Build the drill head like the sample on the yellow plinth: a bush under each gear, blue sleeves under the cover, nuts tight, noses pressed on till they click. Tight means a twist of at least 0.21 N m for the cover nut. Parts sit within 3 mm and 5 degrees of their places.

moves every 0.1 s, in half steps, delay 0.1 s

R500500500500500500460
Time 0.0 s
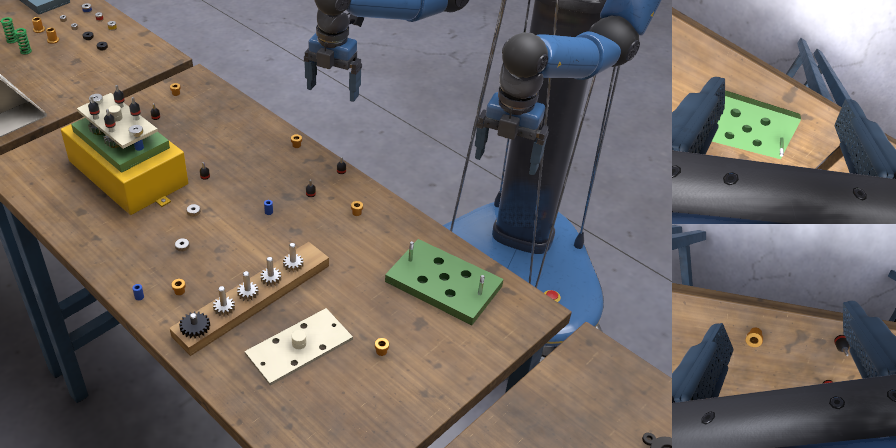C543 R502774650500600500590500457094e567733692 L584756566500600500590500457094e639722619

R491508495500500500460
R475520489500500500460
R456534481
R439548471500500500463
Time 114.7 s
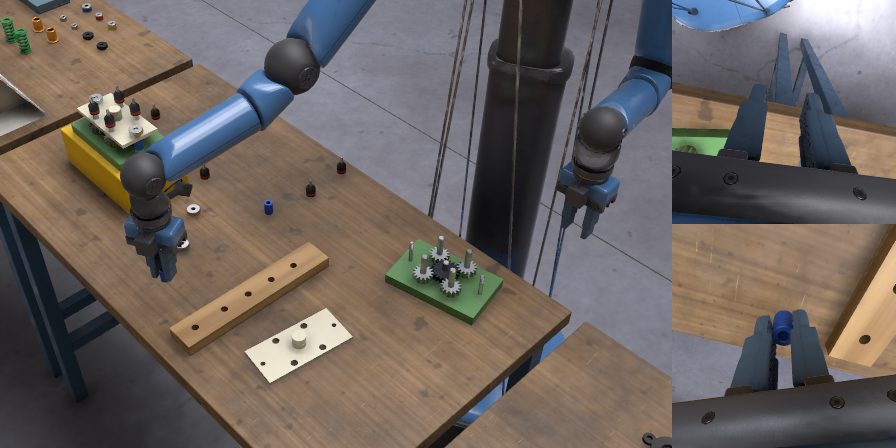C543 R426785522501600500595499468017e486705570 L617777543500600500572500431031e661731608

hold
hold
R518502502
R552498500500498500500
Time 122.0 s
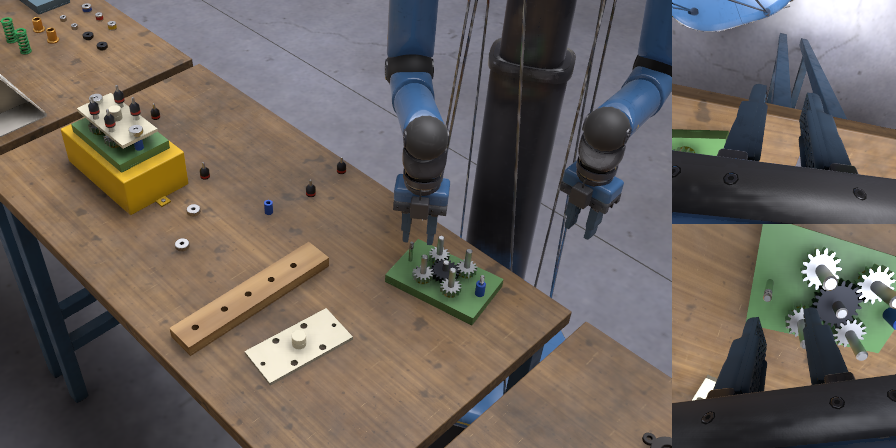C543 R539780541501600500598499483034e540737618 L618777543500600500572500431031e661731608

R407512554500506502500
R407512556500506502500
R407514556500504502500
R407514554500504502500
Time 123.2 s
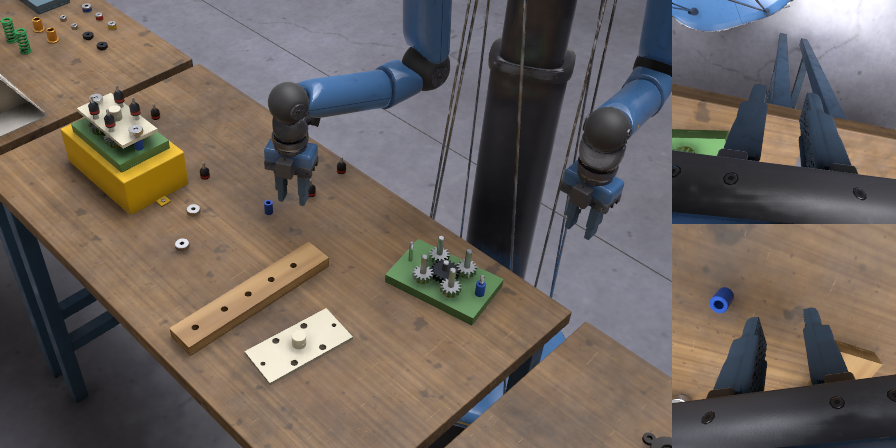C543 R480788577500600500596499470034e548737619 L618777543500600500572500431031e661731608

R440520534500502500500
R464522520500502500500
R483514510502502502500
hold
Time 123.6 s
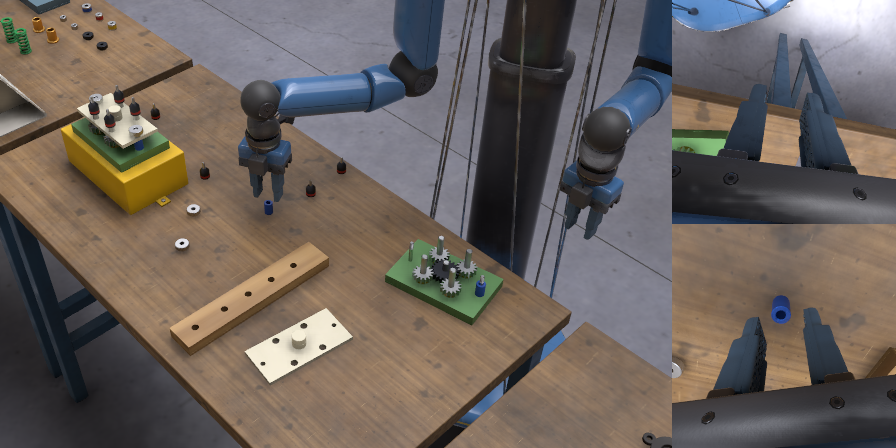C543 R468792584501600500595499468034e542737615 L618777543500600500572500431031e661731608

hold
hold
R500516498
R500534500
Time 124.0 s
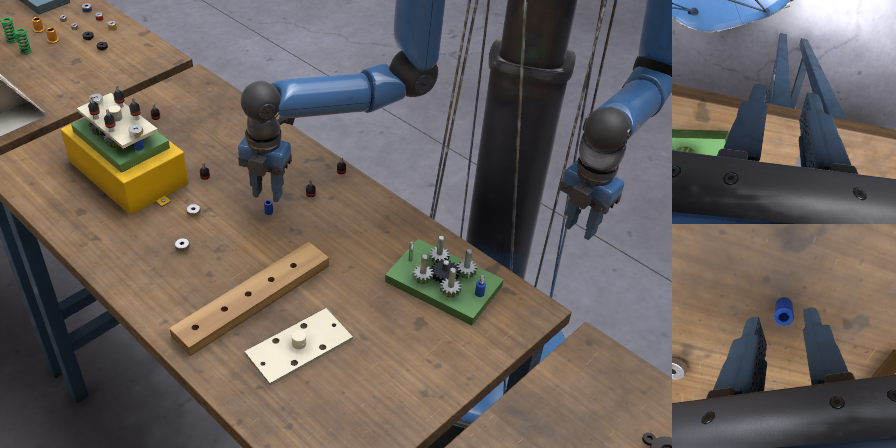C543 R469793584500600500595500468034e542737615 L618777543500600500572500431031e661731608

R500538500
R500530500
R500516500
hold
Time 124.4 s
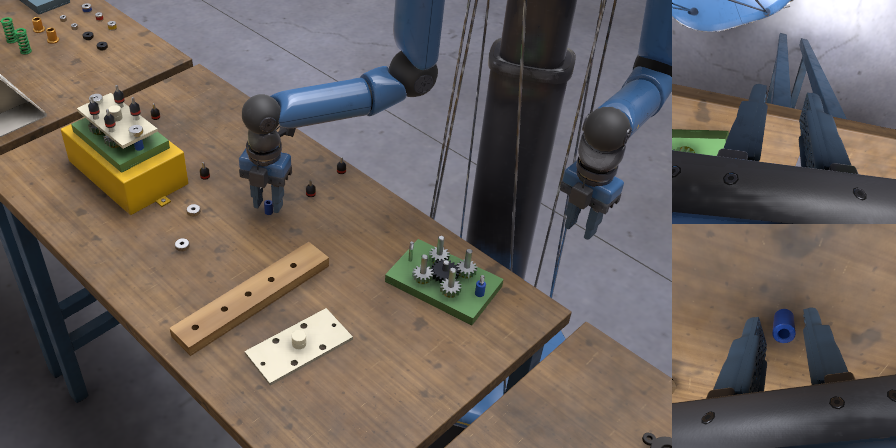C543 R469800584500600500595500468034e542737615 L618777543500600500572500431031e661731608

hold
R500500500500500500466
hold
hold
hold
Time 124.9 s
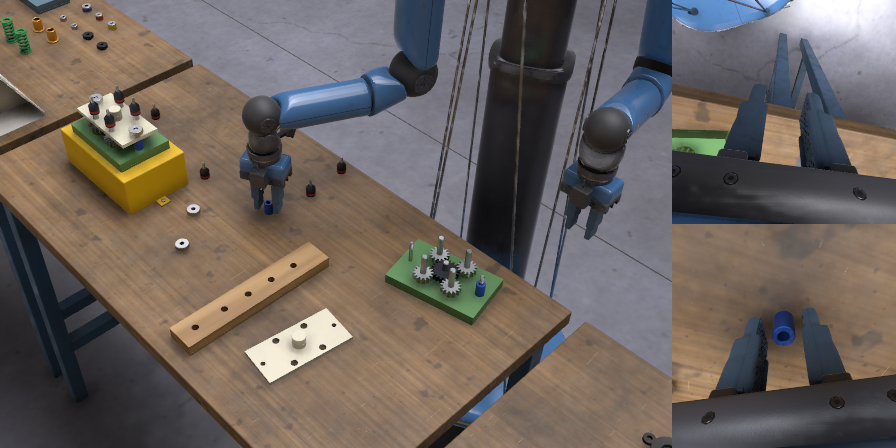C543 R469800584500600500595500468024e542737615 L618777543500600500572500431031e661731608

hold
hold
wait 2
R504478496
R515458492
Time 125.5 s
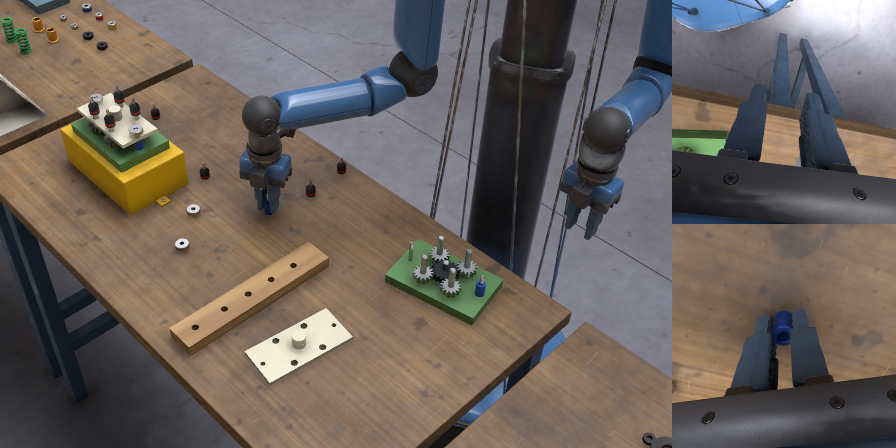C543 R469799584500600500595500468016e542737615 L618777543500600500572500431031e661731608

R536458482500496500500
R558464468500494500500
R575470456498494500500
R586476451498492498500
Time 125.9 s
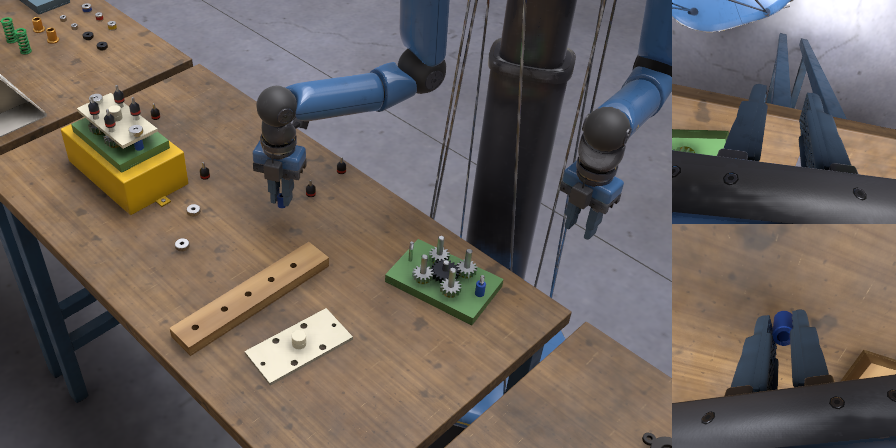C543 R478791578499600500596501471016e546737618 L618777543500600500572500431031e661731608

R592478448500492498500
R592478448500492498500
R592480448498492498500
R592480448498492498500
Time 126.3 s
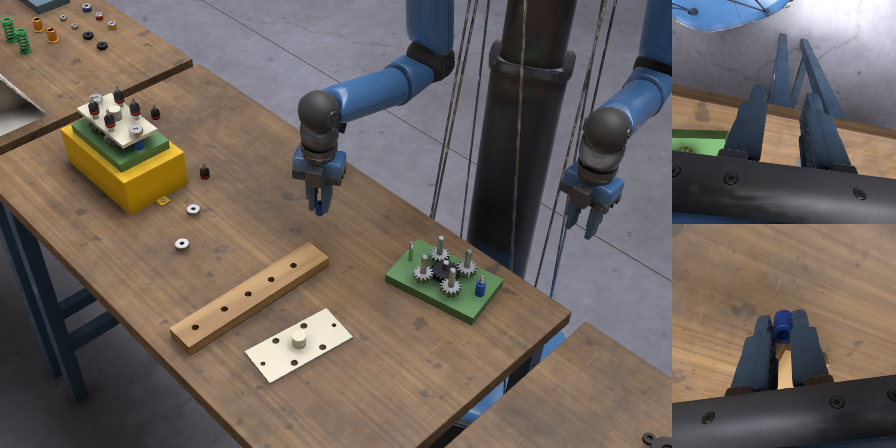C543 R498786567500600501597501477016e551736625 L618777543500600500572500431031e661731608

R592480448498492498500
R593478446498494498500
R593478446500494498500
R590480448500492498500
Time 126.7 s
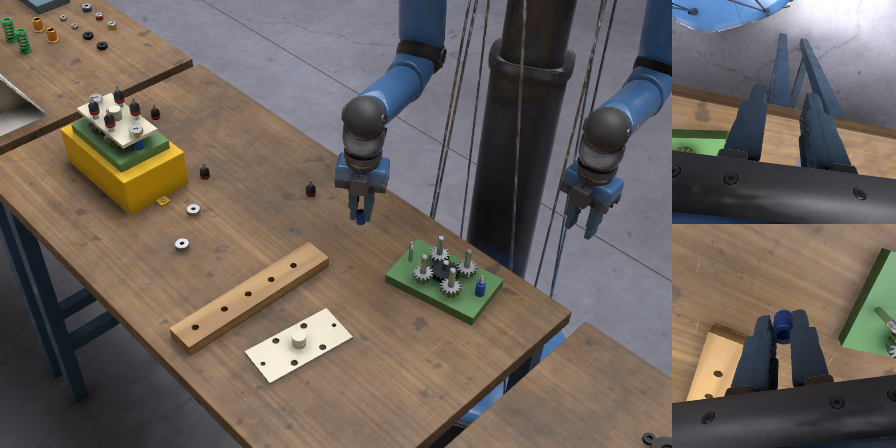C543 R518781556499600500598501482016e547736630 L618777543500600500572500431031e661731608

R586482449498492498500
R580486453498494498500
R560498464500496498500
R537510478500496498500
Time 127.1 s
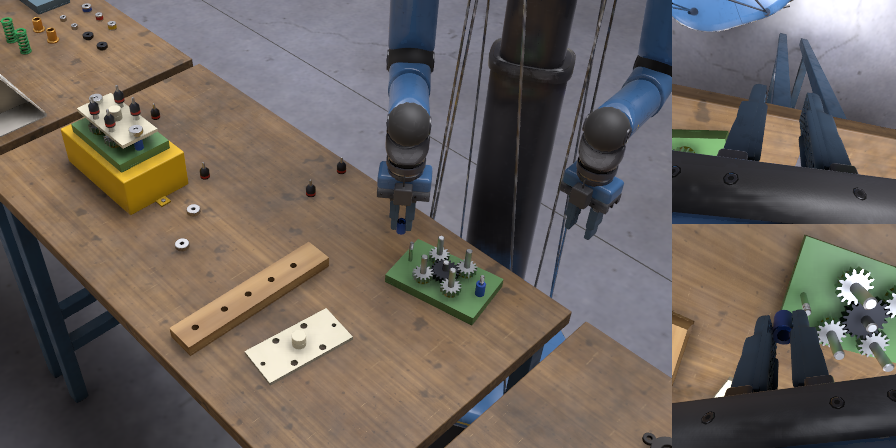C543 R536778546500600500599500487016e541737624 L618777543500600500572500431031e661731608

R517508488
R504502496500500500500
R500500500
hold
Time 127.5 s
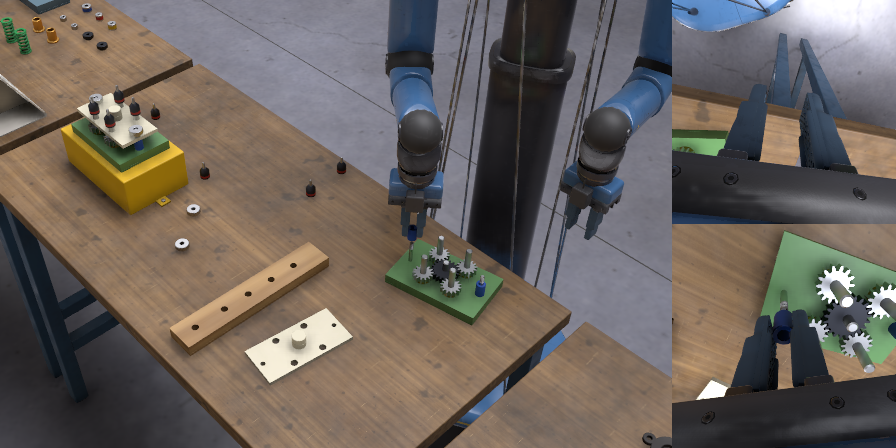C543 R539779544500600500599500488016e540737622 L618777543500600500572500431031e661731608

hold
R500508502
R500516502
R500518502
R500514502
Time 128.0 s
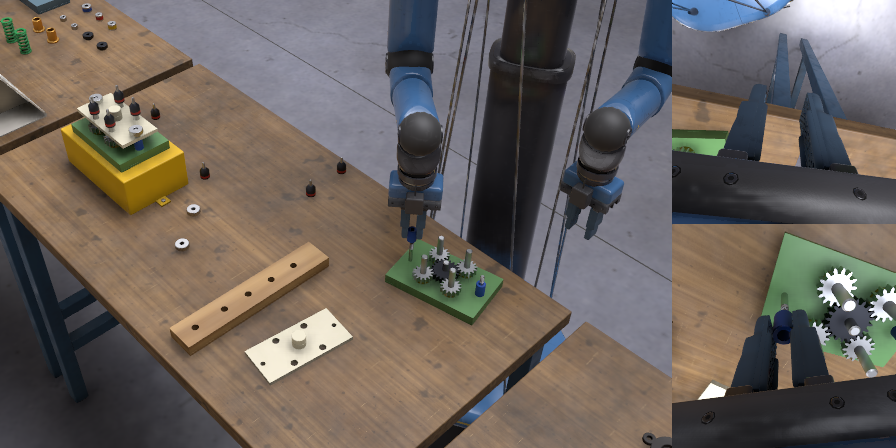C543 R539781544500600500599500488016e540737622 L618777543500600500572500431031e661731608

R500508500
hold
hold
hold
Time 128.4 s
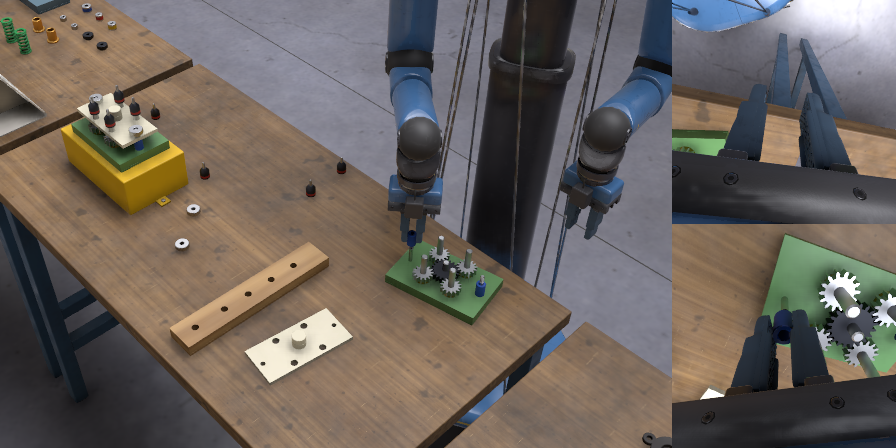C543 R539783544500600500599500488016e540737623 L618777543500600500572500431031e661731608

R500514500
R500530500
R500540500
R500542500
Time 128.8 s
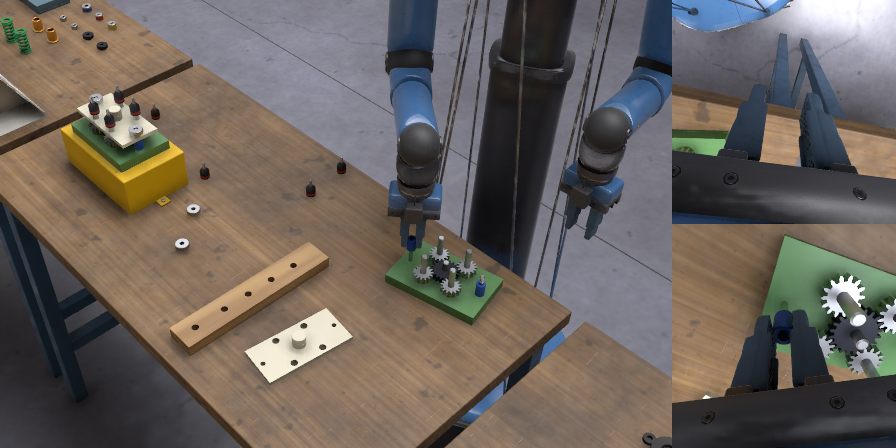C543 R540787544500600500599500488016e540737623 L618777543500600500572500431031e661731608

R500534500
R500522500
R500510500
hold
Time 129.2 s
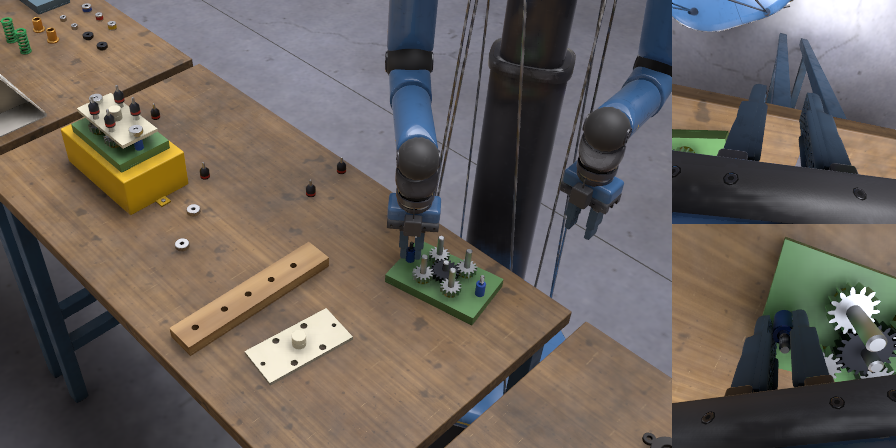C543 R539794544500600500599500488016e540737624 L618777543500600500572500431031e661731608

hold
R500500500500500500510
R500500500500500500508
hold
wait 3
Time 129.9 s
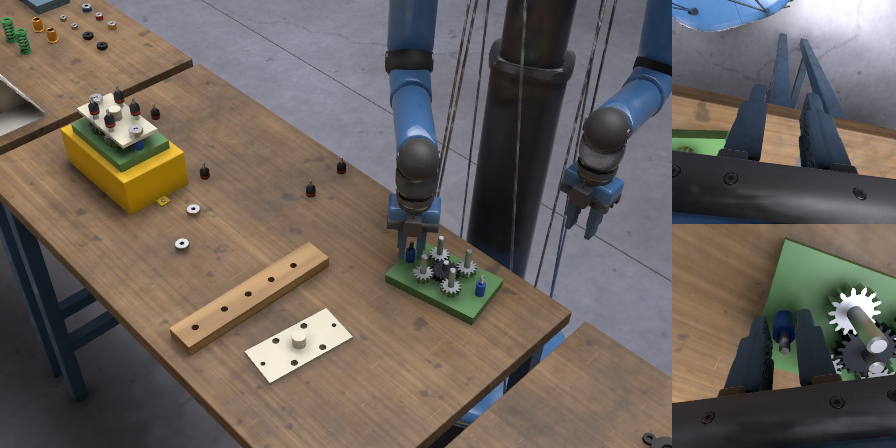C543 R539794544500600500599500488026e540737624 L618777543500600500572500431031e661731608

R500488500
R498466500
R491446493500500500517
R482434482
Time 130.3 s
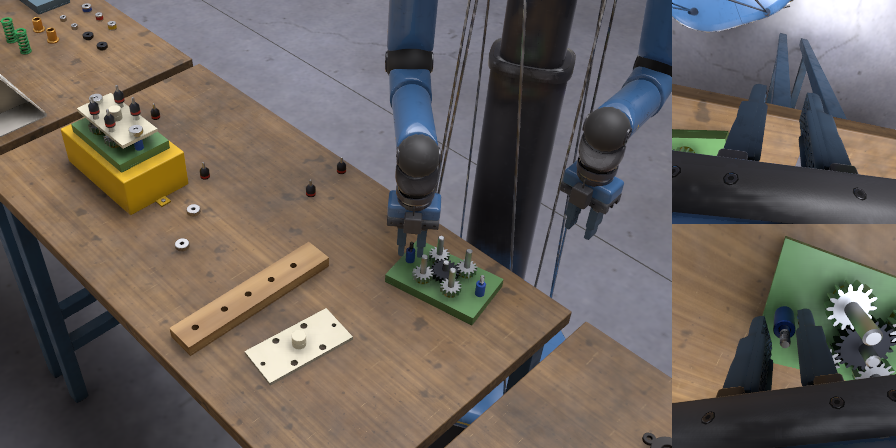C543 R539791544500600500599500488024e540737624 L618777543500600500572500431031e661731608

R467444468
R451468452
R438490441
R429506434
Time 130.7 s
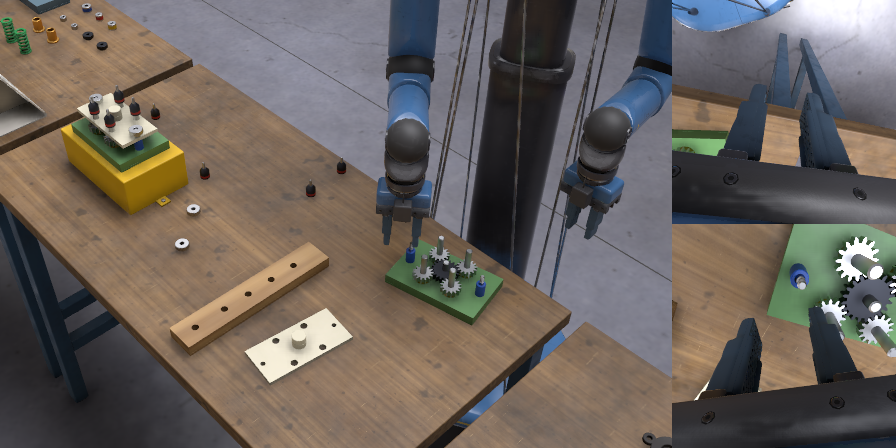C543 R532780537500600500599500489041e540737615 L618777543500600500572500431031e661731608

R425514431
R425514429
R427514430
R427514432
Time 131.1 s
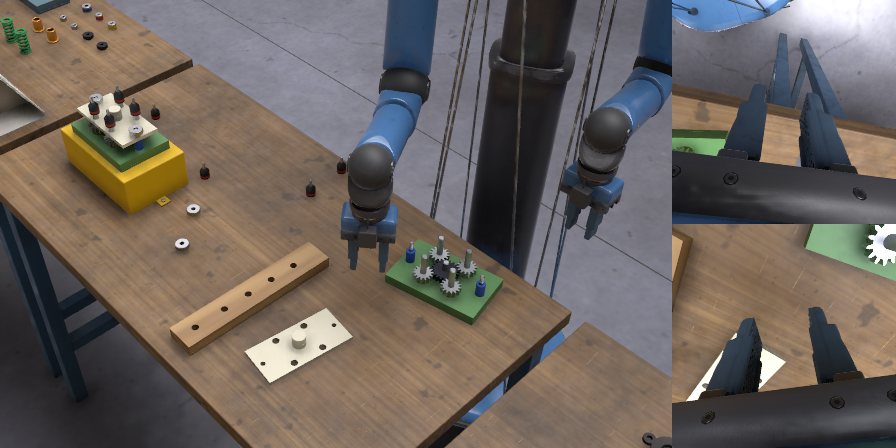C543 R516782522501600500599499489041e536736598 L618777542500600500572500431031e661731608

R425514429
R425514429
R429516432
R435520436
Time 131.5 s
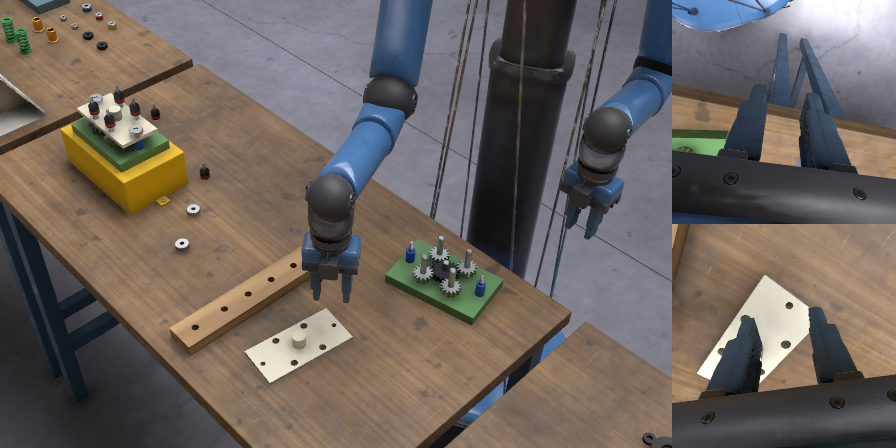C543 R500785506501600501599500489041e528730581 L618777543500600500572500431031e661731608

R447522450
R466522466
R484516482
hold
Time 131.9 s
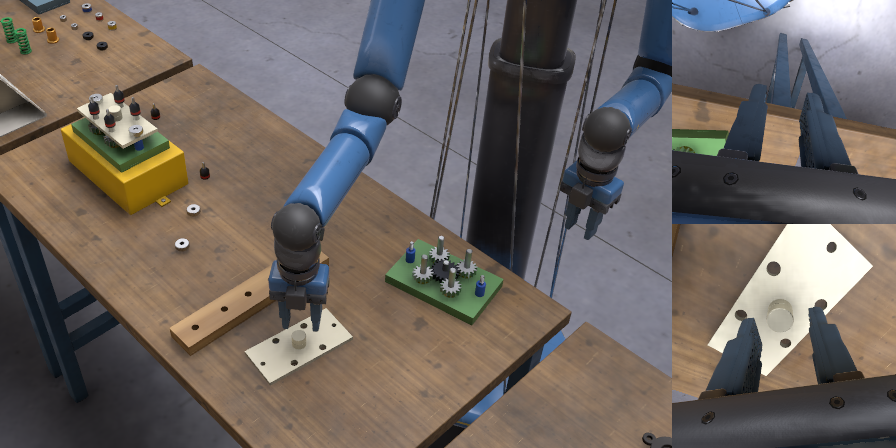C543 R488790495501600501599500489041e520722568 L618777542500600500572500431031e661731608

hold
hold
R500500500
R498506500
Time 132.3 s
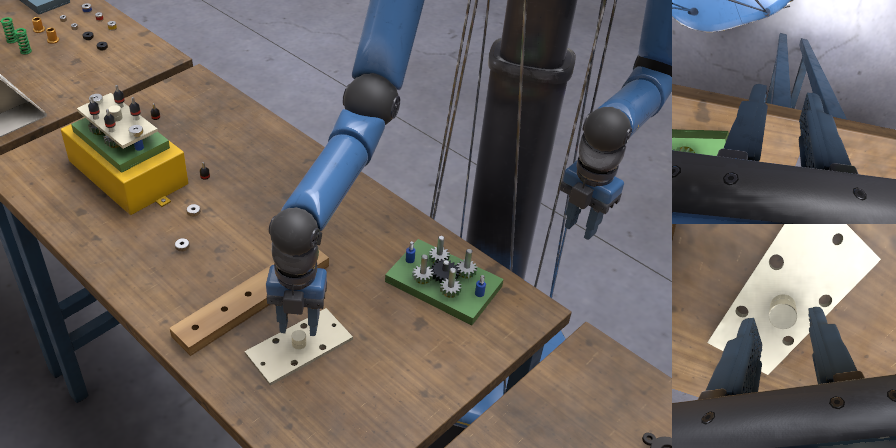C543 R487791495500600500599500489041e519721567 L618777543500600500572500431031e661731608

R498516502
R500526502
R500536502
R500534500
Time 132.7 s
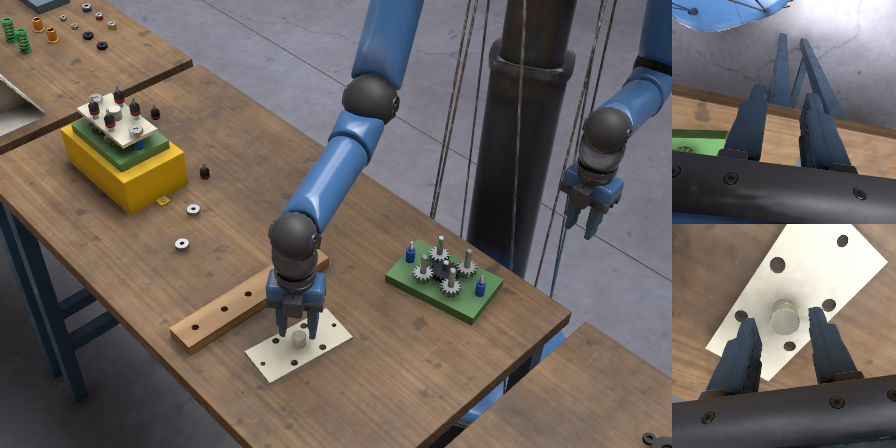C543 R487794495500600500599500489041e519721566 L618777542500600500572500431031e661731608

R500524500
R500514500
hold
hold
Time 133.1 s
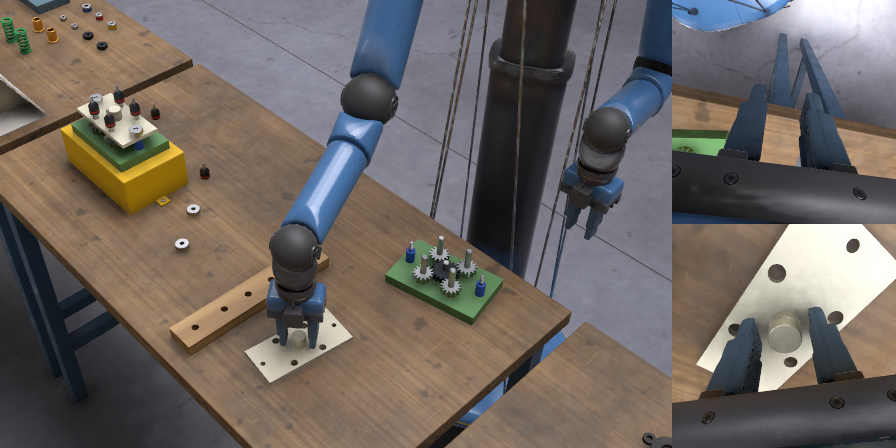C543 R487800495500600500599500489041e518720565 L618777542500600500572500431031e661731608

R502500500500500500460
R502500500500500500460
R500500500500500500460
hold
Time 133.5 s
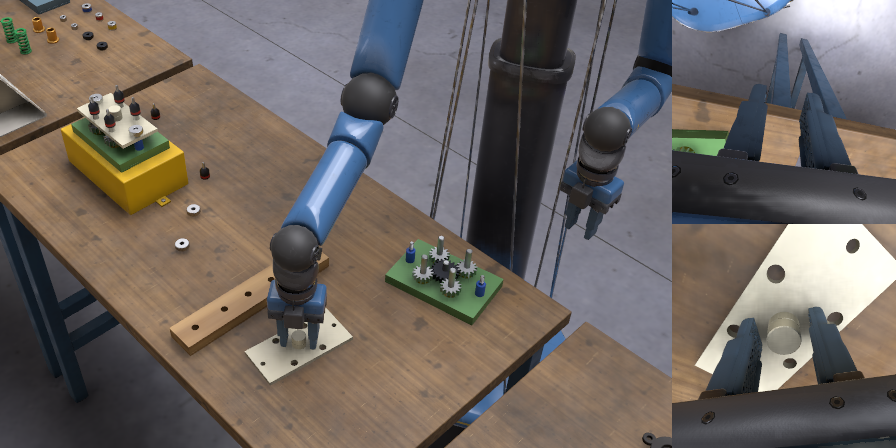C543 R487800495500600500599500489041e519720565 L618777543500600500572500431031e661731608

hold
R500498500500500500470
hold
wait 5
R504478502500502500500
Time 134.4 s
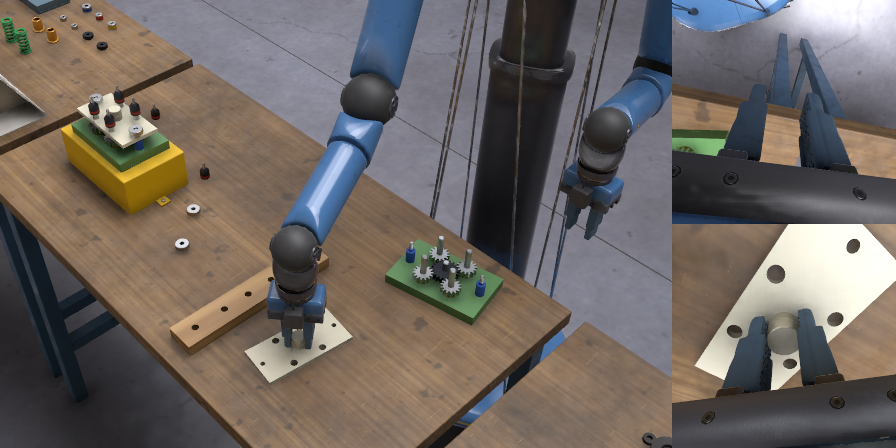C543 R487801495500600500599500489025e518720565 L618777542500600500572500431031e661731608

R513460508500506500500
R530452517500516500500
R547452527500524500500
R561458535500530500500
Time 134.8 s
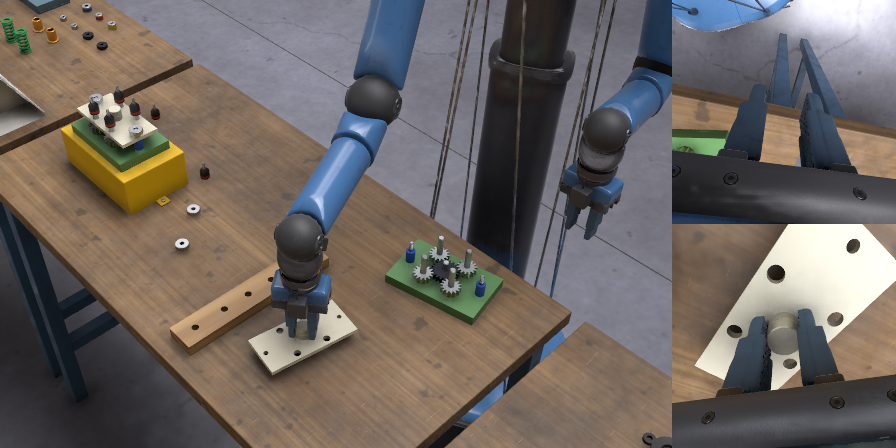C543 R490794497500600500598500482025e521723569 L618777542500600500572500431031e661731608

R566468538500534500500
R566472538500534500500
R564472535500534500500
R564472535500534498500
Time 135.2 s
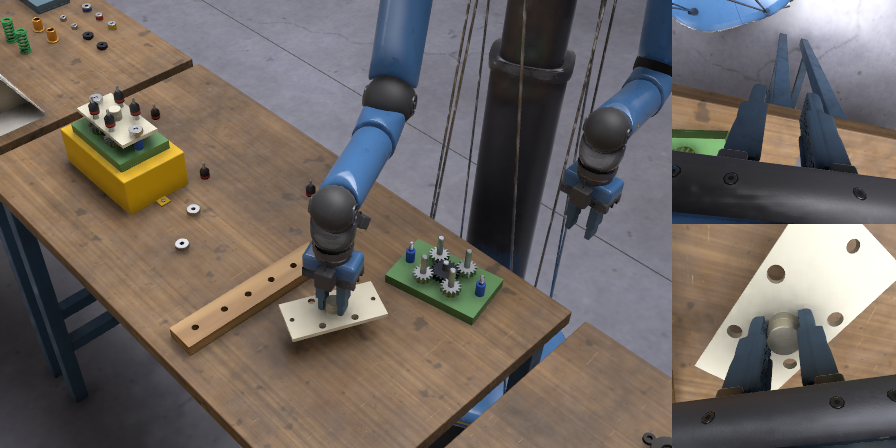C543 R504786504500600500591500459025e529730581 L618777543500600500572500431031e661731608

R566472538500534498500
R568472538500534500500
R566474538500534500500
R566476538500534498500
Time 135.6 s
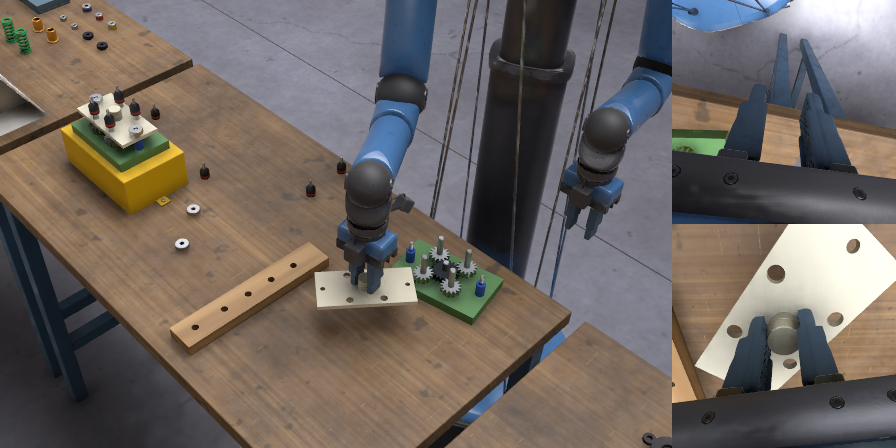C543 R519780513500600499577500437025e535734590 L618777542500600500572500431031e661731608

R566478536500534498500
R566482536502534500500
R566486538502534500500
R564490537500534498500
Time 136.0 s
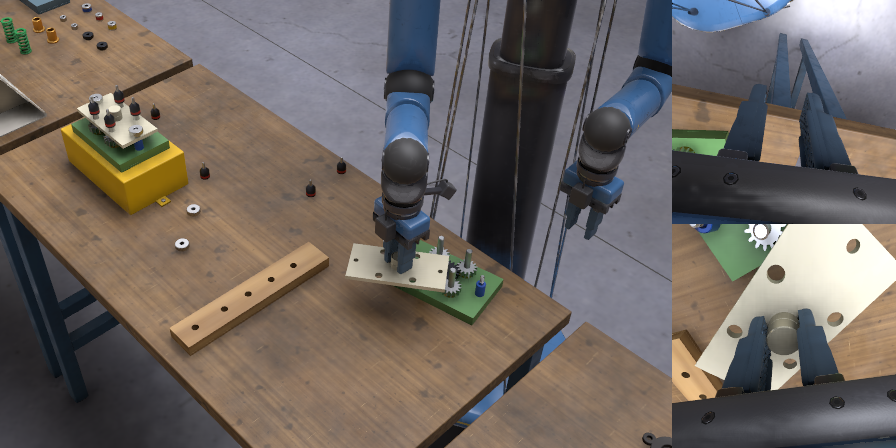C543 R533776521500600500558500419025e539736598 L618777543500600500572500431031e661731608

R564492537500534498500
R564494535500534500500
R561496533500532500500
R547504525500524500500
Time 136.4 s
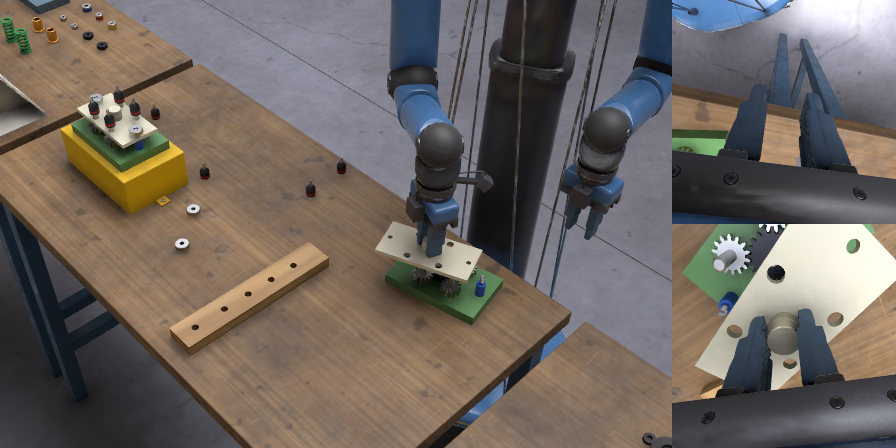C543 R548774529500600500535500406025e541737606 L618777543500600500572500431031e661731608

R530510517500516498500
R515508508
R504502502
R500498500
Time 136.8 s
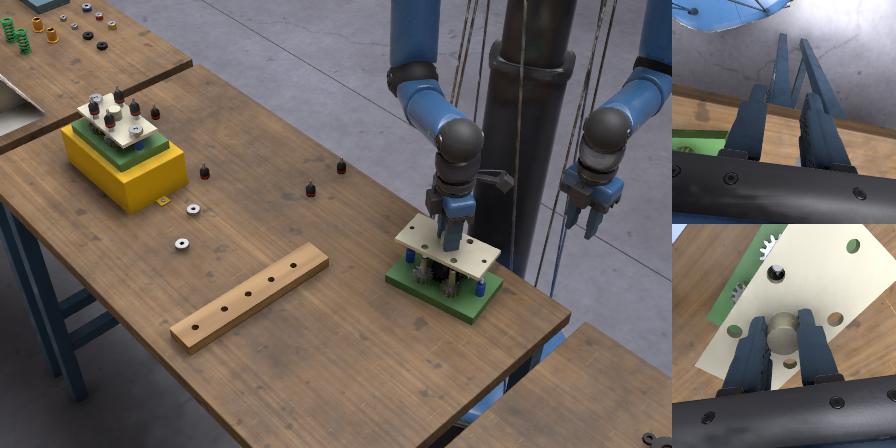C543 R555776533500600500522500402025e541737609 L618777543500600500572500431031e661731608

hold
R500498500
R500508500
R500516500
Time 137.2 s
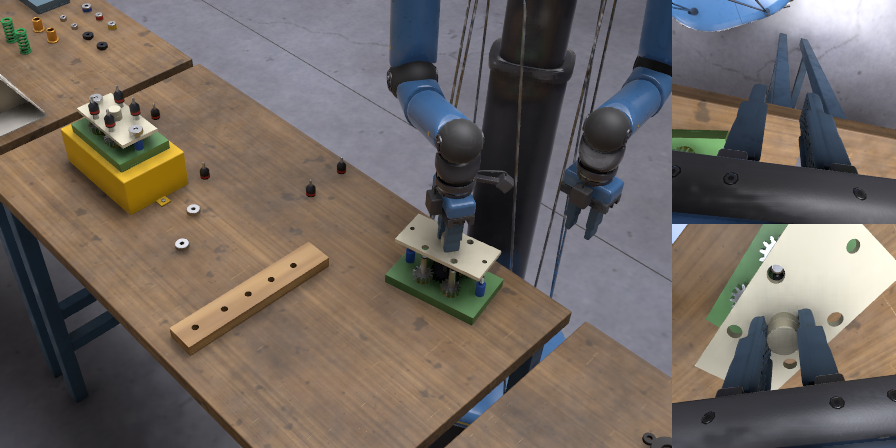C543 R555776533500600500522500403025e541737609 L618777543500600500572500431031e661731608

R500518500
R500514500
R500506500
hold
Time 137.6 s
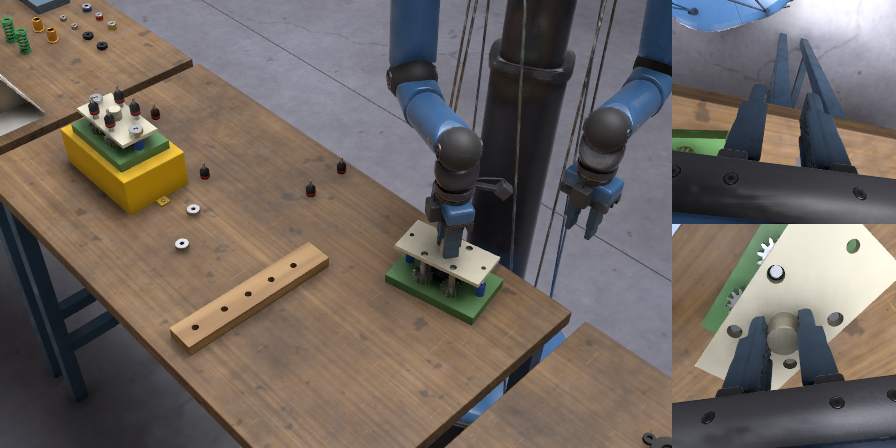C543 R555780533500600500522500403025e541737610 L618777542500600500572500431031e661731608

hold
R500506500
R500512500
R500514502
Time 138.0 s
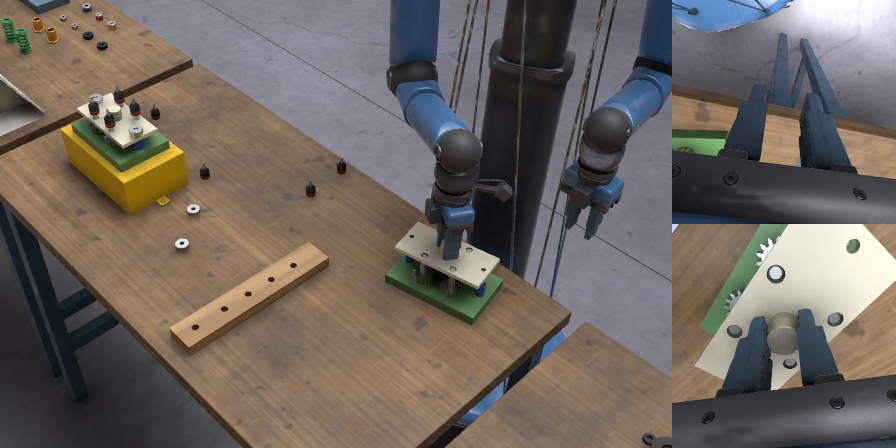C543 R555782533500600500522500403025e541737610 L618777543500600500572500431031e661731608

R500512500
R500508500
hold
hold
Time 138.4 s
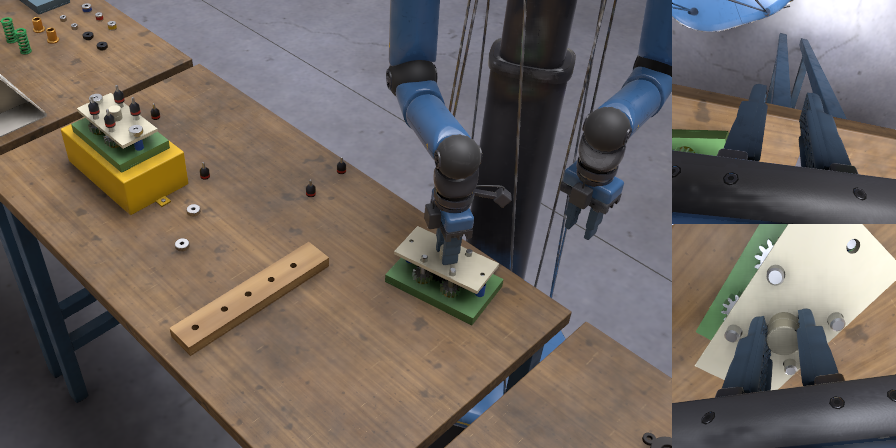C543 R555784533500600500522500403025e541737611 L618777543500600500572500431031e661731608

hold
R500506500
R500514500
R500516500
R500514502
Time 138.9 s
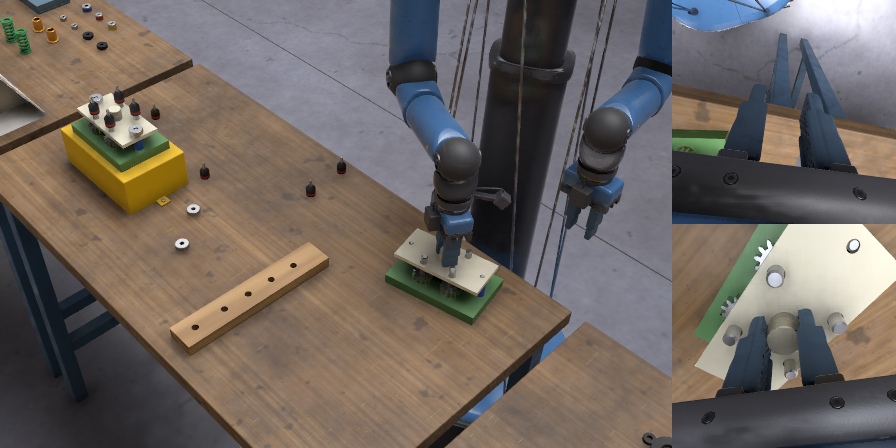C543 R555786533500600500522500403025e541737611 L618777543500600500572500431031e661731608

R500508500
R500502500
hold
hold
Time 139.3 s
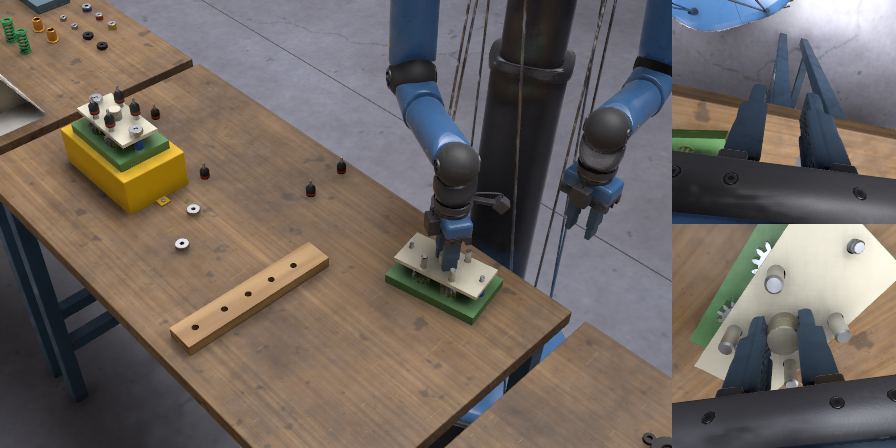C543 R555788533500600500522500403025e541737611 L618777543500600500572500431031e661731608

R500500500500500500510
R500500500500500500508
hold
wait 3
R500488502
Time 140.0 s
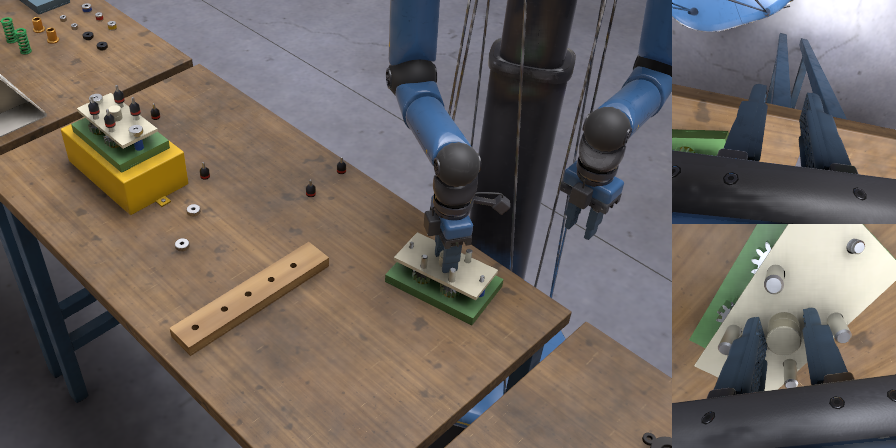C543 R555788533500600500522500403033e541737611 L618777543500600500572500431031e661731608

R500466502
R492450503500498500511
R477446504500492500500
R455460507500484500500
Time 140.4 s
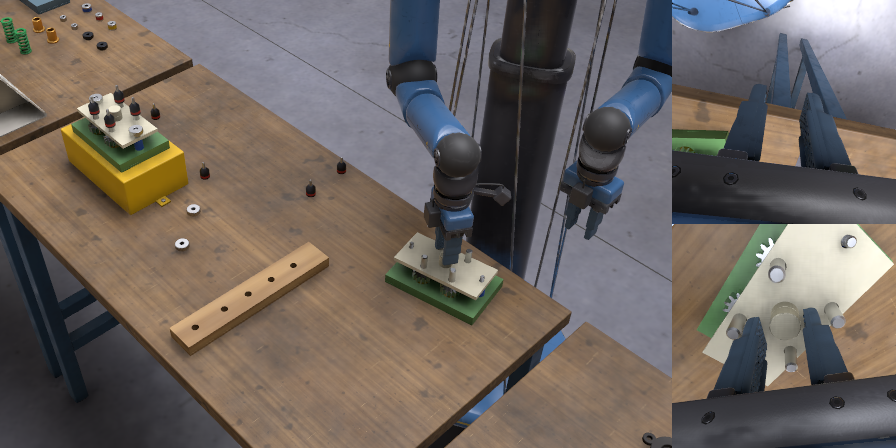C543 R554782533500600500523500403033e541737611 L618777543500600500572500431031e661731608

R430484512500476502500
R411502518500470502500
R401510519500468500500
R397514519500466500500
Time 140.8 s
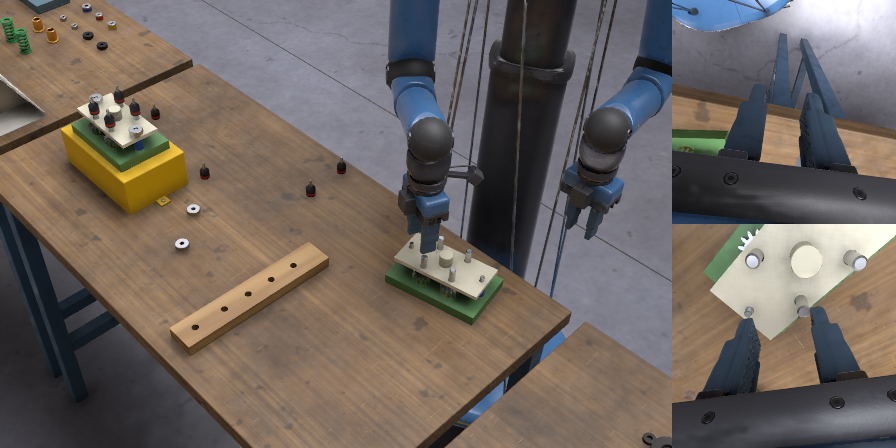C543 R540777536500600500539500408044e540737614 L618777542500600500572500431031e661731608

R397514519500464502500
R397514519500464502500
R397514519500466502500
R397514519500466502500
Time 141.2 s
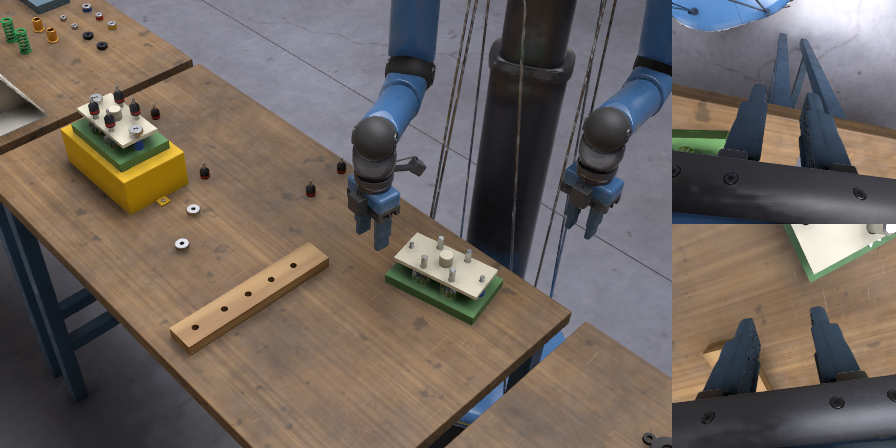C543 R518780540501600500562499422044e541737615 L618777543500600500572500431031e661731608

R397514521500466502500
R397514521502466502500
R395514519500464502500
R395514519500464502500
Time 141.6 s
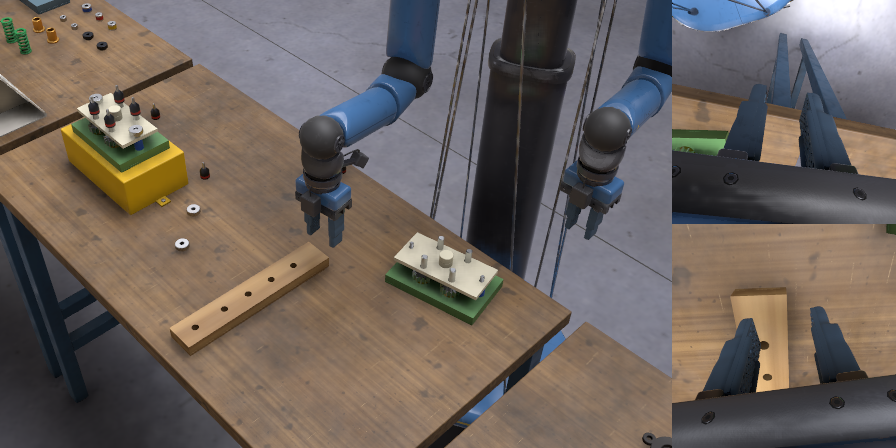C543 R493784545501600500582499443044e537737609 L618777543500600500572500431031e661731608

R395514519500466502500
R397512519500466502500
R397512519502464502500
R395514519502464502500
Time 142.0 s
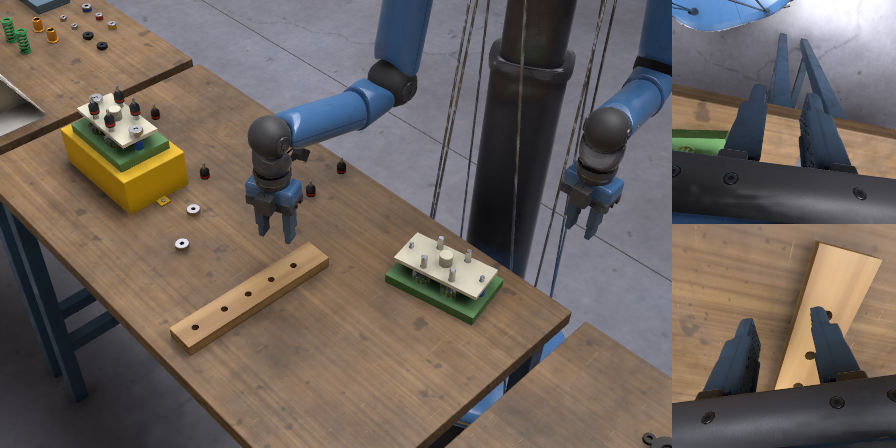C543 R470787550501600500594499467044e527735602 L618777543500600500572500431031e661731608

R395514519500466502500
R397512519500466502500
R397512519500464502500
R400514517500466502500
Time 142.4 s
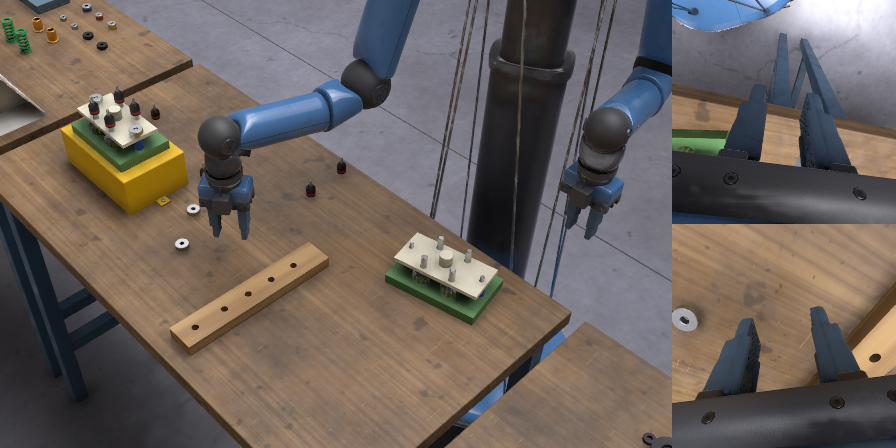C543 R450789553501600500599499490044e516732598 L618777543500600500572500431031e661731608

R406516516500470502500
R424518514500474502500
R451520509500482502500
R475516503500492502500
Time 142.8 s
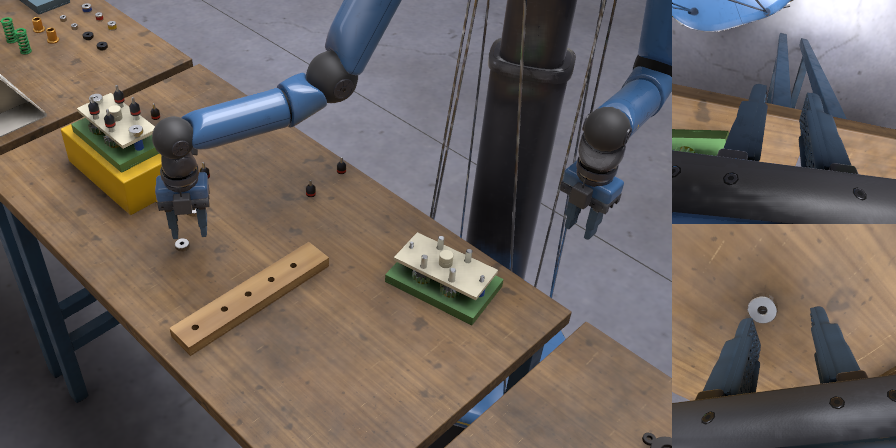C543 R430793557501600500599499513044e501725594 L618777543500600500572500431031e661731608

R492506501
hold
hold
hold
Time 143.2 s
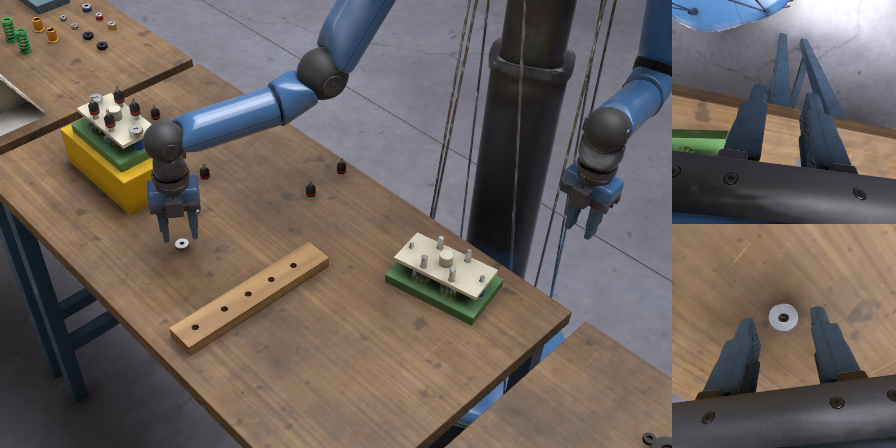C543 R427795558500600500599500517044e498724593 L618777543500600500572500431031e661731608

R500516500
R498532500
R498534500
R500526500
